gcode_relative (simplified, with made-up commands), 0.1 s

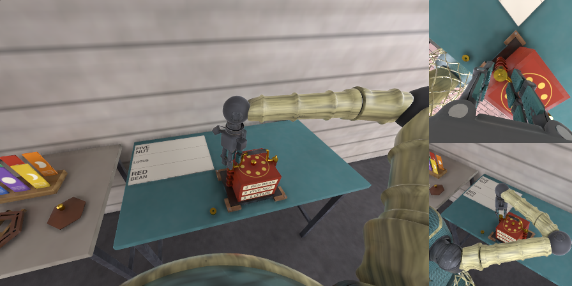R 566 -161 204, 0 0 -100, 55 -84 0, 37. Base. Head -10 41. Camera 133 -15 695, 74 -13 -66, -17 -98 0

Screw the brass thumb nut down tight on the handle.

G91 G1 X0.0 Y-0.2 Z-7.7 A-0.1 B0.4 C5.1 S36.6
